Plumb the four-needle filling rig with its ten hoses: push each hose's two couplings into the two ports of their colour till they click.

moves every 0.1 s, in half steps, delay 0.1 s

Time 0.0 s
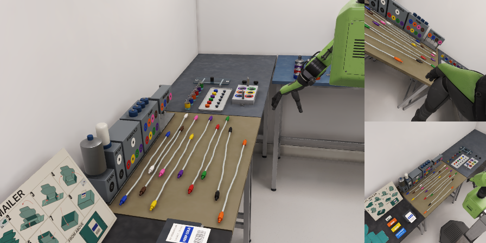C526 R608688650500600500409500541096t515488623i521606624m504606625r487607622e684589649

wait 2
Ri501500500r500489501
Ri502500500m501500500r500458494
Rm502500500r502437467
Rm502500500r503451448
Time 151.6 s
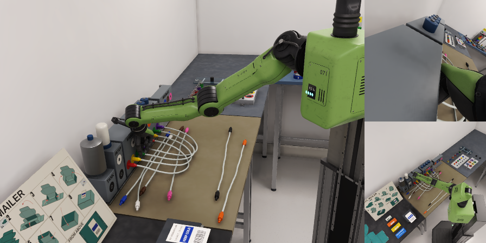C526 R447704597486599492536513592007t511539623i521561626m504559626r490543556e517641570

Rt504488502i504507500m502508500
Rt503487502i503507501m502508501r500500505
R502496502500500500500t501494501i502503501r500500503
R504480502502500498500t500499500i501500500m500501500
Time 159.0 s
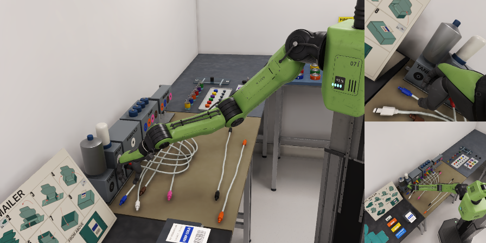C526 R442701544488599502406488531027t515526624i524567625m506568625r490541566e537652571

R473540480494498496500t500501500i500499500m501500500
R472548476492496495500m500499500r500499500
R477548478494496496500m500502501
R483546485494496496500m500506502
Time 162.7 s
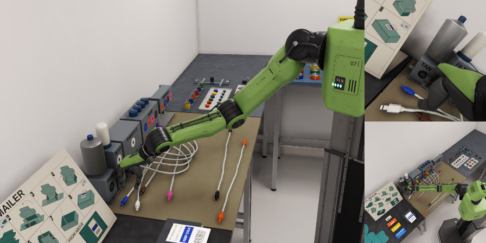C526 R442703543489599500405489531036t515524625i524567625m507583626r490540566e537653569

Rm500487500
Rm500492499
R500500500
hold
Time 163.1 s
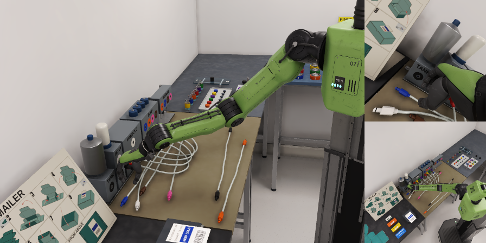C526 R442701544488599501406488531026t515526625i524567625m506568625r490540566e537652571

hold
hold
R489522485496498498500t500501500i500499500m500499500
R476542472494496496500t500505499i500497500m500498500
R476550464492494493500t500501500i500499500m500501500
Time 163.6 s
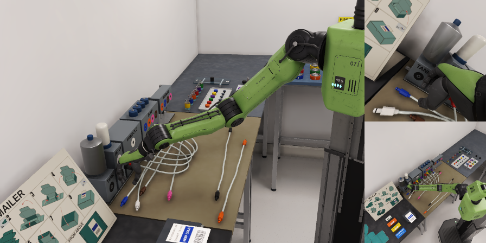C526 R441703543489599500406489531026t515526625i524567625m506567625r490540566e537652569

R482546469494494496500m500500501
R489542481496494498500i500501500m500502501
R492536493496496498500m500503501
R494524498
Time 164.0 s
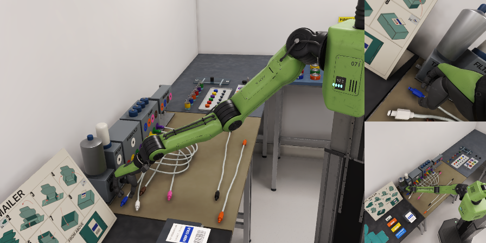C526 R438712537492600496404493527022t515528624i524566625m506564625r490540566e533650559

Rm501505500
R496506500t500505500i500496500m501498500
Ri500495500m500496501
Rt500506500i500495500
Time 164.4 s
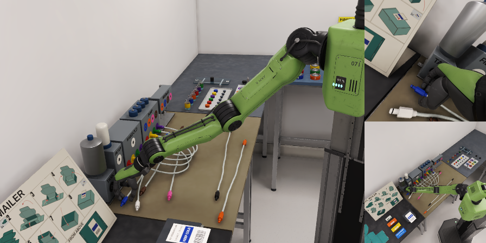C526 R438715537492600495404494527021t515528625i524565625m506563625r490540566e533650558

R498506500t500506500i500494500m500495500
Rt501506500i500495500m500494500
Rt501502500i500498500m500494500
Rt501506498i499496498m500498498
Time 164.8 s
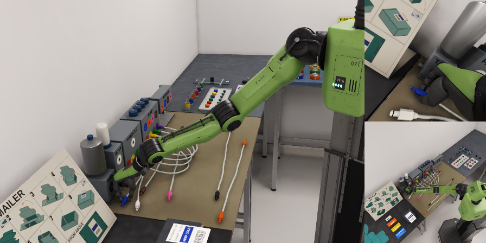C526 R437715536493600494404494527011t514533625i524559626m506557626r490540566e532649557

Rt502516495i498492497m500494496r500500498
Rt503525490i498489496m499491494r500500497
Rt504527489i498487495m499489494r500500497
Rr500500497
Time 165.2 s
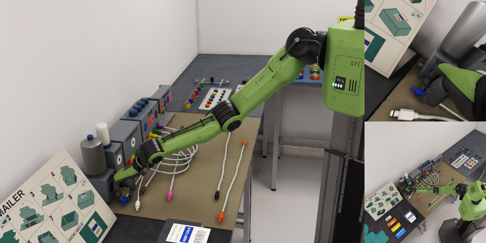C526 R437715536493600494404495527008t514534624i524558625m507556625r490540564e532649557

Rr500500497
Rr500500497
Rr500501497
hold
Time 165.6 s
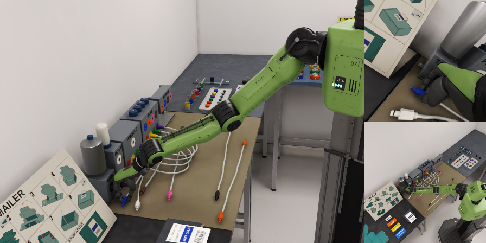C526 R437715536493600494404495527008t514535624i524558625m507556625r490540560e532649557

R502498502r500501498
R509470493502502502500
R515434479500502506500r500501498
R521402459495502508500
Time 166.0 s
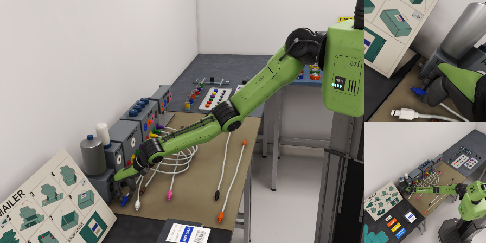C526 R438713536493600495404494527008t514535624i524558625m507556625r490542557e533650558

R526390442493500510500
R525386432489500509500
R521390427485500509500
R519390425483500511500
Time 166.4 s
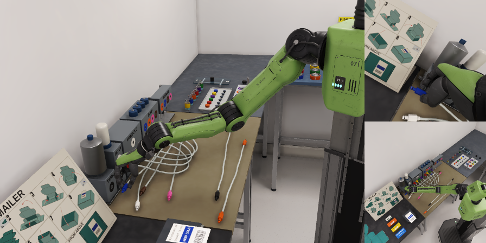C526 R443691525486598490405489528008t514535624i524558625m507556625r490542556e536653563

R519390429481498511500
R523388433481498511500
R526386436481498513500
R532386442481498513500
